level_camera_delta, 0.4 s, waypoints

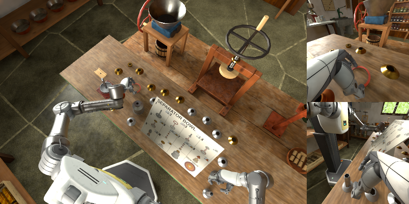R 323 1052 -6, -29 87 -40, -81 0 58, 25, tips 15 22 122, 17 80 123, 7 47 80, -10 44 72. L -126 1142 629, 50 86 7, 21 -4 -98, 40, tips 13 -12 128, 17 -89 129, 6 -47 76, -11 -43 68. Base. Camera 1155, 0 91 41, 100 0 0

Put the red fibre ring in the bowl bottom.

R500500500t500500500i500500500m500500500r500500500 L500472500500500500485t500493500i500507499m500500496r500500496 B500500500
